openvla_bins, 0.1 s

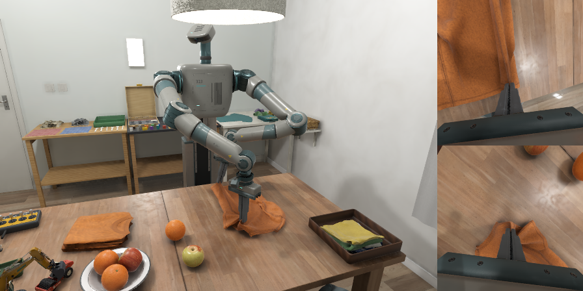R 103 304 1117, 0 95 32, -76 -21 62, 2. L 5 195 1482, -26 94 22, -92 -17 -35, 2. Base. Camera 712, 0 -95 -32

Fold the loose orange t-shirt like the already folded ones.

129 130 129 128 142 133 0 130 131 129 128 127 130 0 128 128 128
